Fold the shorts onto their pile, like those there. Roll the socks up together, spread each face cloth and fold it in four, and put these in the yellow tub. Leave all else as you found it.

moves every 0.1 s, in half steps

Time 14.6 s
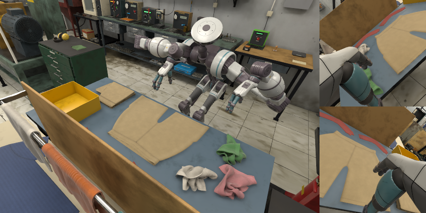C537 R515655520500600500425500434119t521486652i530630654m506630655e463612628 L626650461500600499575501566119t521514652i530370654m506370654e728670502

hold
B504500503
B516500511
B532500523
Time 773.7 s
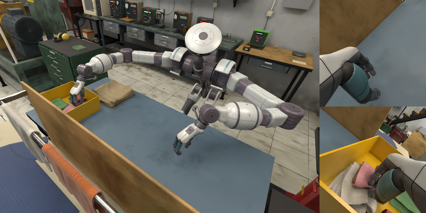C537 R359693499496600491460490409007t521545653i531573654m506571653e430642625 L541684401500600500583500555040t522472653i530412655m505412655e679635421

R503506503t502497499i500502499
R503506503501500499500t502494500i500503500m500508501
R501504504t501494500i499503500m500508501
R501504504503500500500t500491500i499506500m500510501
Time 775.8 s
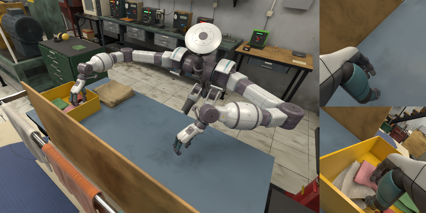C537 R361691501497600493460492409044t521526653i530590655m506589655e430642627 L541684401500600500583500555040t522472653i530412655m505412655e679635421

R501472499
R499470499503500500500t500502500i500499500
R493466487506502497500
R487466473510506496500i500498500m500499500
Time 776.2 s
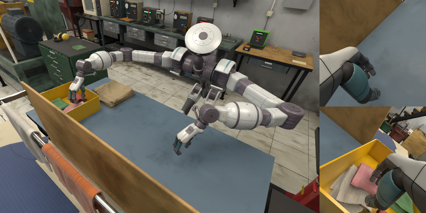C537 R360684500498600495459494409041t522527653i530589655m506588655e430641625 L541684401500600500583500555040t522472653i530412655m505412655e678635421

R478472459515508493500t500502500m500498500e482484421
R476480451520508491500t500505499i500496499m500497499e484480405
R474488449520504491500t500501500i500499500m500499500e485482395
R474496452518502493500t500503500i500498500m500498500e491486398
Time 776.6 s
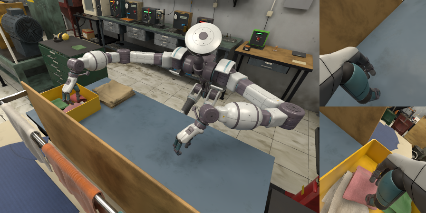C537 R355681491504600507456508411036t522530653i530586654m506586654e426638608 L541684401500600500583500555040t522472653i530412655m505412655e678635421

R473500454517500494500t500500501i500500501m500499500e495488397
R474500455517500494500t500502500i500499500e501484397
R476502459514500494500t499500500
R480502463513500496500
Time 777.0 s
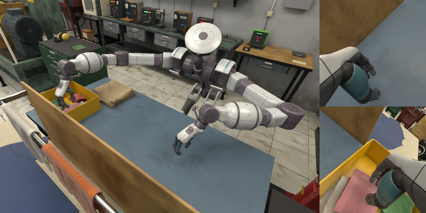C537 R350681483510598517456520412034t521531653i530585654m506585654e426635587 L541684401500600500583500555040t522472653i530412655m505412655e678635421

R484502473508500497500
R490500482506500500500
hold
R499500499501500501500
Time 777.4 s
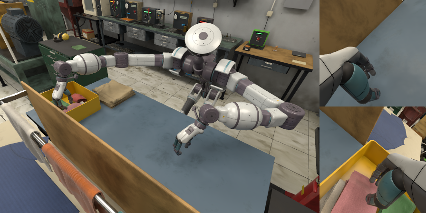C537 R349681480510597521457523413034t521531653i530585654m506585654e427634576 L541684401500600500583500555040t522472653i530412655m505412655e678635421

R499500501
hold
hold
R499504496t500502500
R497512494500498500500t501505499i500498500m500499500
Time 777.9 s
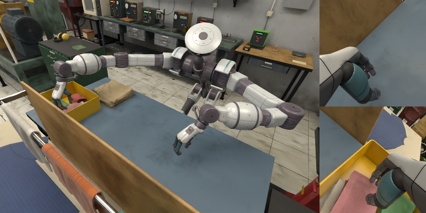C537 R348681480510597521456523413033t521532653i530585654m506585654e427634576 L541684401500600500583500555040t522472653i530412655m505412655e678635421

R496522487t500502500i500499500
R494528483500496500500t500503500i500496500m500495500
R493532482500496500500t500503500i500496500
R493534485t500504500i500496500m500495500
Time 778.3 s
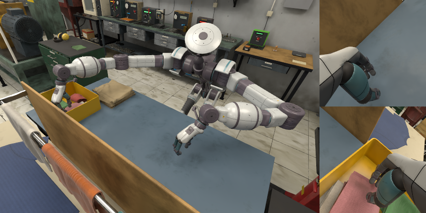C537 R347686477510597521459523412026t521535653i530581654m506581654e428636571 L541684401500600500583500555040t522472653i530412655m505412655e679635421

R497536489500498500500t500504500i500496500m500495500
R497534494501498501500t500503500i500496500m500495500
R499530499t500503500i500496500
R499528499t500503499i500498499
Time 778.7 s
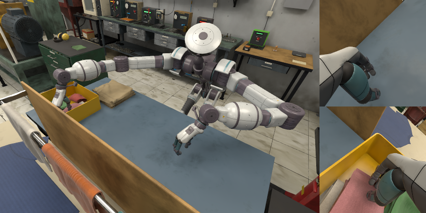C537 R347693476510597522460524412015t522540653i530576654m506575654e428639568 L541684401500600500583500555040t522472653i530412655m505412655e678635421

R500526500501500499500t501511497i500493498m500497499
R500522500t500501500i500499500m500499500
R500516497t500501500m500499500
R500512500t500505498i500497499m500498499
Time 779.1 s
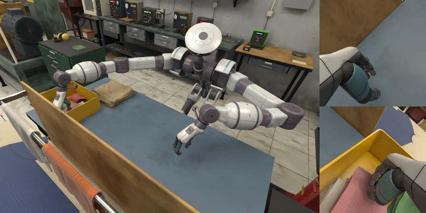C537 R347697476510597522460524412008t522544652i530572653m506572653e429641567 L541684401500600500583500555040t522472653i530412655m505412655e678635421

R499510499503500500500t500505499i500498500m500499500
R497510494504500499500t500500501i500501501m500502501
R497506492t500492503i500507502m500507502
R496506493504500499500t500493502i500506502m500505502
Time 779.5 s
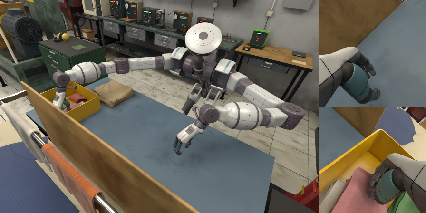C537 R347697475511596524460526412007t522544653i530572654m506572653e430640564 L541684401500600500583500555040t522472653i530412655m505412655e678635421

R496506493t500491501i500509501m500509502
R494506492t499492501i500508502m500508503
R494504492499500501500t499491501i500510502m500510503
R496504493496500501500t499492501i500509502m499509503
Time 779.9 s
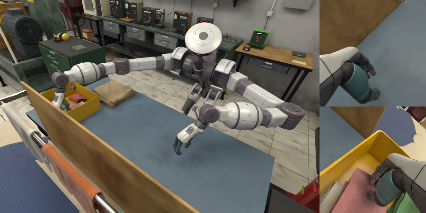C537 R346697473511596524460526412019t521538653i530577655m506577654e431640559 L541684401500600500583500555040t522472653i530412655m505412655e678635421

R496506496496500501500t500491500i500510500m499511502
R494506494496500501500i501509501m499510502
R496506493496500501500t500491501i501509501m500510502
R496506493496500501500t500492501i500508501m500509502
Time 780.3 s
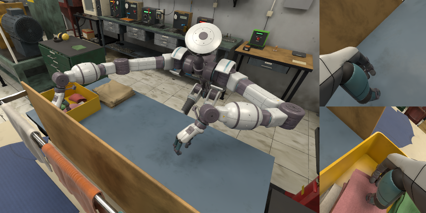C537 R345697472510597521459523412032t521532653i530584655m506584655e431640560 L541684401500600500583500555040t522472653i530412655m505412655e679635421

R496506493496500501500t500490500i500511500m500512501
R496506493496500501500t500493500i500507500m500509501
R497504494496500501500t500491500m500511501
R497504494t500492500m500511501
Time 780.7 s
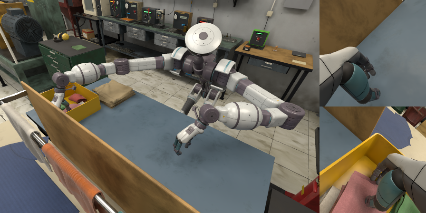C537 R345697470509598519459521411045t521525653i530592655m506590654e430641561 L541684401500600500583500555040t522472653i530412655m505412655e679635421

R497504494499500501500i500500499
R499502496499500501500t501504500i500498499m500498499
R500502500t501514499i500493499m500493499
Rt502524496i499487498m500489498
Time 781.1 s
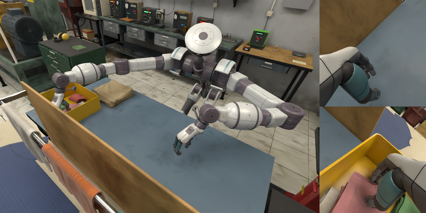C537 R344697470508598518459520411039t522530652i530588654m506590654e430641561 L541684401500600500583500555040t522472653i530412655m505412655e679635421

Rt502528494i499484497m500489498
Rt501517496i500490498
Rt500503500i500498500m500496500
Rt499496502i500501501
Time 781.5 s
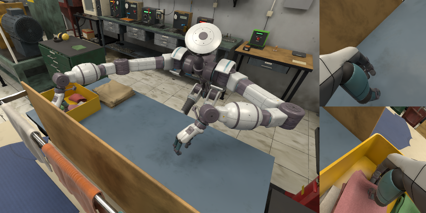C537 R344697470508598518459520411013t523547649i530578652m506582653e430641561 L541684401500600500583500555040t522472653i530412655m505412655e679635421

Rt499494502i500502501m500499501
Rt499494502i500501501
Rt500495502i500501501
Rt500495502i500501501m500500501
hold
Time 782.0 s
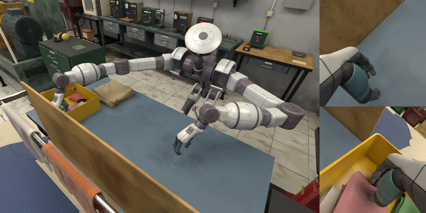C537 R344697470508598518459520411022t522539652i529581654m506581654e430641561 L541684401500600500583500555040t522472653i530412655m505412655e679635421

Rm500499500
hold
Rm500499500
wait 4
R500498500t500498500i500501500e499490501
R500492500i501500500
R499484501
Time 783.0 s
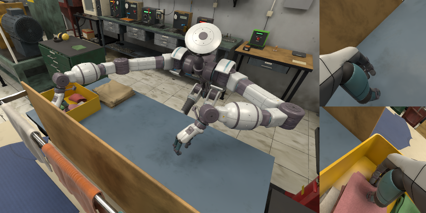C537 R344697470508598518459520411023t522537653i530581654m506580654e430640561 L541684401500600500583500555040t522472653i530412655m505412655e679635421

R500480500t500500501i500499500m500499500
R500474500507500496500t500503500i500496500m500497500
R503472503513500493500m500496500
R509482508511500494500t500501500i500499500m500501500
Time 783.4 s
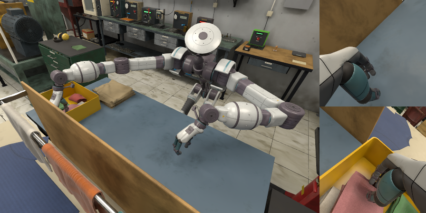C537 R344692470510597521460524412019t522538653i530578654m506578654e432636555 L541684401500600500583500555040t522472653i530412655m505412655e678635421

R510496518507500499500t501509498i500496499m500498499
R507510524t500500501i500499500m500499500
R504516518t500502500i500498500
R503520508t500508497i500494498m500497499
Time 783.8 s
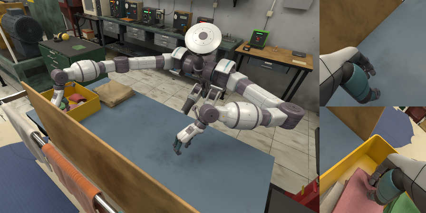C537 R346693474511596525460527413015t522541653i530576654m506577654e430637561 L541684401500600500583500555040t522472653i530412655m505412655e678635421

R503520500t500501500i500501500m500501500
R501516499t500503499i500499500m500499500
R501514501t500505499i500498500m500498500
R500512503t500505499m500498500
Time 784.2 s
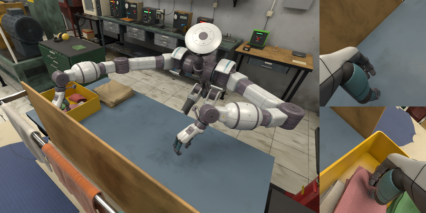C537 R346696474511596525460527412008t522546652i530574654m506575654e430639562 L541684401500600500583500555040t522472653i530412655m505412655e679635421

R500512500t500502500i500499500
R497510497t500500501
R497508494t500499500i500501500
R496506493t500499500m500501501
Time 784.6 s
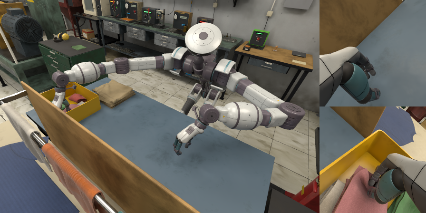C537 R346697474511596524460527412006t522546653i530572653m506572653e430639561 L541684401500600500583500555040t522472653i530412655m505412655e679635421

R494506489
R494506486i500501501
R493506485t500500501
R493506485
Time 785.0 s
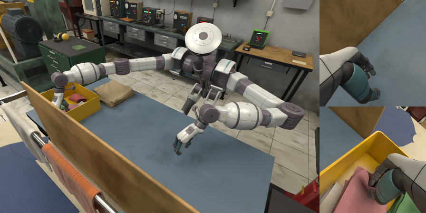C537 R345697472511596524460527413008t522544653i530574654m506572653e432639555 L541684401500600500583500555040t522472653i530412655m505412655e678635421

R493506485i500501500
R491504483i499500500
R493504485
R496504487
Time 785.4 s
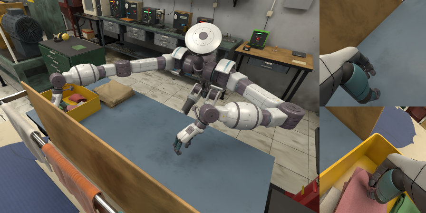C537 R344697469511596524460527412009t522543654i529574654m506571653e437637544 L541684401500600500583500555040t522472653i530412655m505412655e678635421

R497506492e532490439
Ri501500500e526492453
hold
hold
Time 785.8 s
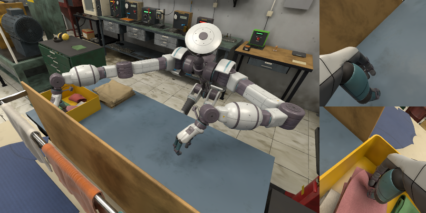C537 R343697468511596524460526412009t522543654i530574654m506571653e441636536 L541684401500600500583500555040t522472653i530412655m505412655e678635421

hold
hold
R500498500e487502524
R501490501t500500499e475504548
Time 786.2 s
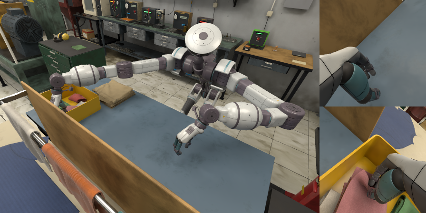C537 R343697468511596524460527412009t522543654i530574654m506571653e440636537 L541684401500600500583500555040t522472653i530412655m505412655e679635421

R501488504t500498499i500502500m500504501e475502554
R501492507t500497500i500501500m500502501
R501492504497500500500t500494501i500504501m500505501
R503492503t500497500i500502500
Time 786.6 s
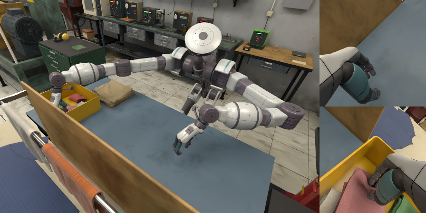C537 R344694469511596524460527412015t522541653i530576655m506575654e436636546 L541684401500600500583500555040t522472653i530412655m505412655e679635421

R503494506496500501500t500495500i500505500m500506500
R501496507496500501500t500499500i499500500m500501500
R500496508494500503500t500496500i500503500m500502500
R501496507493500501500t500498500
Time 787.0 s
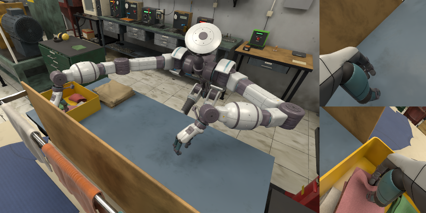C537 R344693470509597522459524412022t521537653i530579655m506580655e432637555 L541684401500600500583500555040t522472653i530412655m505412655e679635421

R503496508493500501500t500495500i500505500m500505500
R501496510492500503500t500499500i500501500m500501500
R501496510492500503500t500496500i500503500m500503500
R501498510492498503500t500494500i500506500m500506500
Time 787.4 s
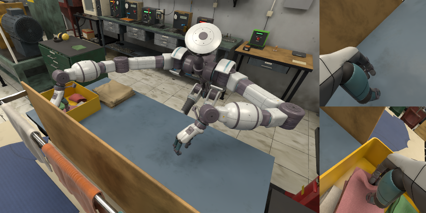C537 R344693471507598517459518411029t521533653i530583655m506583655e429638565 L541684401500600500583500555040t522472653i530412655m505412655e679635421

Rt500493500i500507500
R500502503497500500500t500496500i500504500m500504500
hold
hold
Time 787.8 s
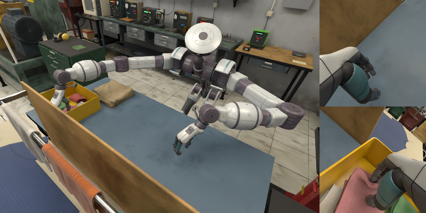C537 R345693472506599514459516410041t521527653i530589655m506589655e428639569 L541684401500600500583500555040t522472653i530412655m505412655e679635421

hold
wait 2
R500502497
R497506494499500501500t500501500i500499500m500499500
R496510490
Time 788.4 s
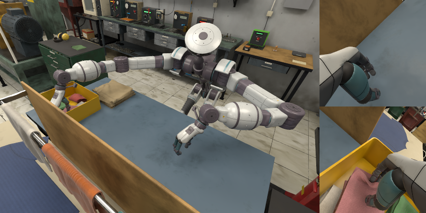C537 R344693471506599514459515410041t521528653i530588655m506589655e429639568 L541684401500600500583500555040t522472653i530412655m505412655e679635421

R494512489496500501500i500499500
R496512490
R497514494
R499514499499500501500
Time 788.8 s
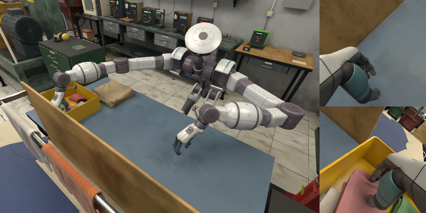C537 R344696469506599512459513410040t521528653i530588655m506588655e429641566 L541684401500600500583500555040t522472653i530412655m505412655e678635421

R500516500
R499516501499500501500
R500514500
R500512500t501501500
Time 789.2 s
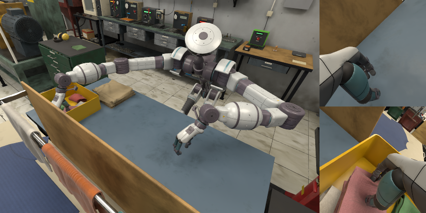C537 R344698469505599512459512410040t521527653i530588655m506588655e429642567 L541684401500600500583500555040t522472653i530412655m505412655e679635421

R500512500t500502500i500498500m500498500
R499514499t501504500m500499500
Rt501511498i500494499m500497499
R499512499501500499500t502520495i500489497m500494498
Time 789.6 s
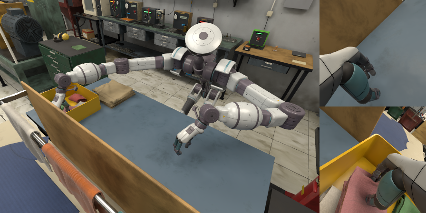C537 R344698469505599512459513410032t521532653i530583654m506585654e429643567 L541684401499600500583500555040t522472653i530412655m505412655e679635421

R497512500504500499500t503527493i500484496m500491498
Rt503523493i500487496m500492498
R499510499504500499500t502519494i499489497m500493498
Rt501515496m500494499
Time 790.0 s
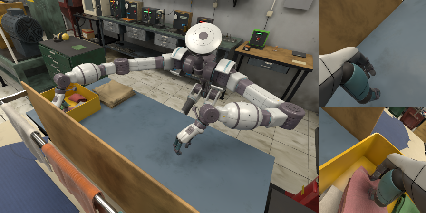C537 R343698469506599514459516410011t523545650i529574652m506579652e430642564 L541684401500600500583500555040t522472653i530412655m505412655e678635421

R500510497504500499500i500491498
R499510499504500499500t501515495i500491498m500494499
R499510499506500497500t501514496i500490498
R499512499506500497500m501494499
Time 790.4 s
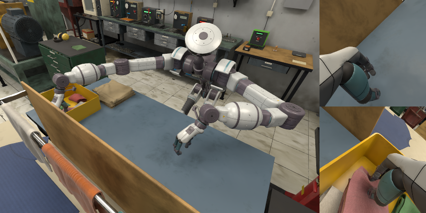C537 R343698469507598516459518410009t522546651i529573653m505577653e431641560 L541684401500600500583500555040t522472653i530412655m505412655e679635421

R499512499506500497500t501517495i500489497m501494499
Rt502520493i500488496m501493498
Rt502521492i500487495m500492497
Rt502522492i500486495
hold
Rm500492497
Rt502522492i499485495
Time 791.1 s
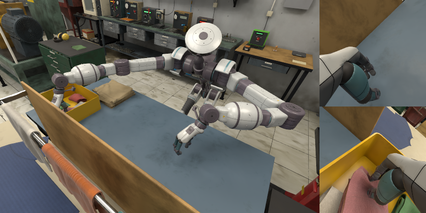C537 R343698469508598518459520411007t523546652i529572653m505574653e432640556 L541684401499600500583500555040t522472653i530412655m505412655e679635421

Rt502523491
Rm501492498
R500508503i500484495
R500506503i500484494m501491497
R499500504t502524491
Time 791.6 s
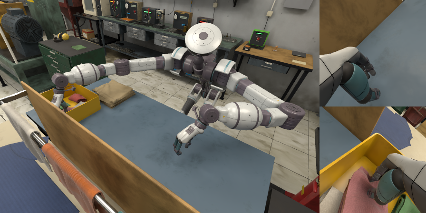C537 R344698469508598519459520411006t523546652i529571654m506572653e432640557 L541684401500600500583500555040t522472653i530412655m505412655e679635421

R500494503i500484494
R500488503t502525491m500492497
R501482501t502525490
R500478503t502525490i500483493m500492497
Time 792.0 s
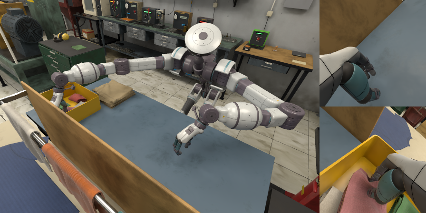C537 R344695470508598519459521411005t522546652i529572654m506571653e431639558 L541684401500600500583500555040t522472653i530412655m505412655e678635421

R501480501t502525490i500482493
R501484501m501492497
R501486501
R500488503t502526490
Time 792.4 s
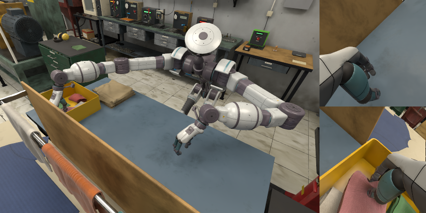C537 R344692470508598519459521411005t523546652i530571654m506571654e431638559 L541684401500600500583500555040t522472653i530412655m505412655e679635421

R501492501
R500496500m500492496
Ri499482493m500491496
Rt502526489
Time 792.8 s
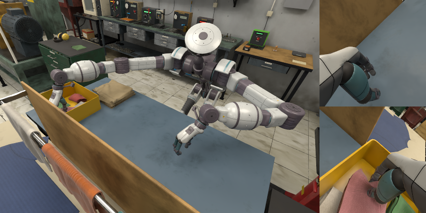C537 R344691470508598519459521411004t522546652i529571654m506571654e431637559 L541684401500600500583500555040t522472653i530412655m505412655e679635421

hold
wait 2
R501492504
R503482506499500501500
R506470511496502501500
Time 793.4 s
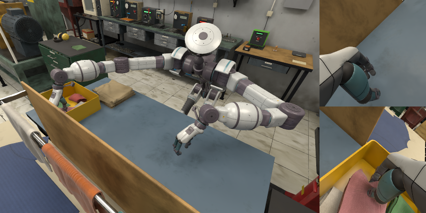C537 R344690470508598519459520411004t522546652i529571654m506571654e430637561 L541684401500600500583500555040t522472653i530412655m505412655e679635421

R507462513494504503500e486484554
R509454517493504504500
R509448517492502503500
R510444518492502503500
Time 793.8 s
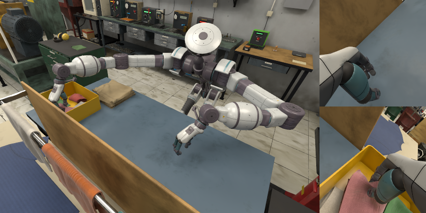C537 R345682473506599515457516411004t522546652i529571654m506571654e428634572 L541684401500600500583500555040t522472653i530412655m505412655e679635421

R511442517493502501500
R511442517493502501500
R513438515492500503500
R511434517492500503500
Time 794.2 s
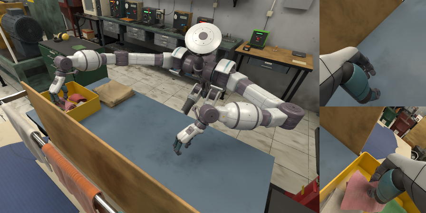C537 R347671476504599510456510411004t522547652i529571654m506571654e426631581 L541684401500600500583500555040t522472653i530412655m505412655e679635421

R514430517492500503500e496474538
R514428517493500501500
R514426517493500501500
R511432514493500501500
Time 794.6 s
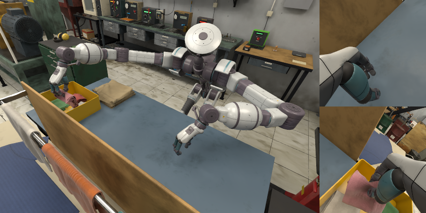C537 R350655479501600504456504411004t522547652i529572654m506571654e426627589 L541684401500600500583500555040t522472653i530412655m505412655e679636421

R510442513494500503500
R507458510
R506470506
R504484501
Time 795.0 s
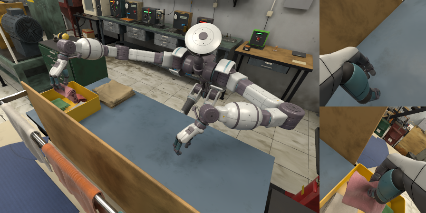C537 R352645481500600501455501410004t522547652i529572654m506571654e426624591 L541684401500600500583500555040t522472653i530412655m505412655e679636421

R501494499
hold
R500500500
R501500501499500501500
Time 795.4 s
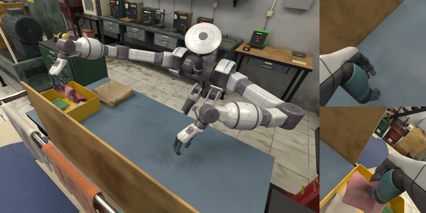C537 R352644481500600501455501410004t522547652i529572654m506571654e426624591 L541684401500600500583500555040t522472653i530412655m505412655e679636421

hold
R500500500
hold
hold
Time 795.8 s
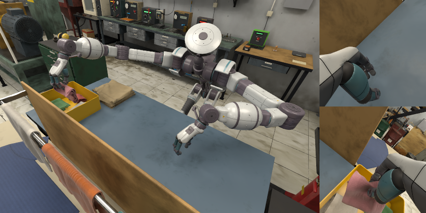C537 R352644481500600501455500410004t522547652i529572654m506571654e426624592 L541684401500600500583500555040t522472653i530412655m505412655e678636421

hold
hold
hold
hold
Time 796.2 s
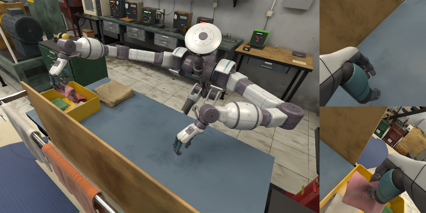C537 R352644481500600501455500410004t522547652i529572654m506571654e426624592 L541684401500600500583500555040t522472653i530412655m505412655e679636421

hold
hold
hold
hold
